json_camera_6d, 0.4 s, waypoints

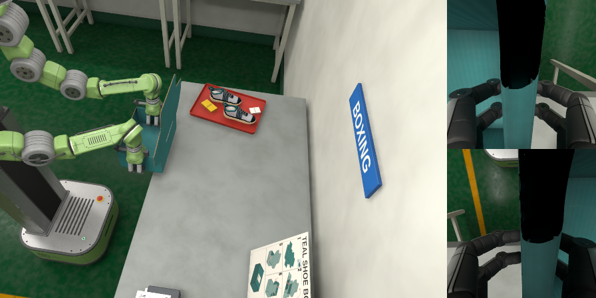R -364 81 1347, -7 59 80, 14 -79 59, 5, tips 18 -6 128, 18 15 129, -18 15 129, -18 -6 130. L -329 -130 1506, -8 59 80, 13 -79 60, 5, tips 18 8 129, 18 -12 128, -18 -12 130, -18 8 130. Base. Camera 2014, 7 -59 -80
{"right": {"position": [-0.364, 0.081, 1.347], "rotation": [-0.988, -0.151, 0.026, 0.137, -0.794, 0.593], "gripper": 0.005, "thumb": [0.018, -0.006, 0.128], "index": [0.018, 0.015, 0.129], "middle": [-0.018, 0.015, 0.129], "ring": [-0.018, -0.006, 0.130]}, "left": {"position": [-0.329, -0.130, 1.506], "rotation": [-0.988, -0.153, 0.020, 0.135, -0.790, 0.598], "gripper": 0.005, "thumb": [0.018, 0.008, 0.129], "index": [0.018, -0.012, 0.128], "middle": [-0.018, -0.012, 0.130], "ring": [-0.018, 0.008, 0.130]}, "base": [0.000, 0.000, 0.000]}

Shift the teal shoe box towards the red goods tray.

{"right": {"position": [-0.365, 0.080, 1.347], "rotation": [-0.989, -0.144, 0.022, 0.129, -0.794, 0.594], "gripper": 0.000, "thumb": [0.018, 0.005, 0.118], "index": [0.018, -0.008, 0.113], "middle": [-0.018, -0.009, 0.112], "ring": [-0.018, 0.018, 0.109]}, "left": {"position": [-0.329, -0.129, 1.504], "rotation": [-0.988, -0.149, 0.023, 0.134, -0.794, 0.592], "gripper": 0.000, "thumb": [0.019, -0.005, 0.119], "index": [0.018, 0.008, 0.114], "middle": [-0.018, 0.014, 0.110], "ring": [-0.018, -0.017, 0.108]}, "base": [0.024, 0.010, -0.017]}
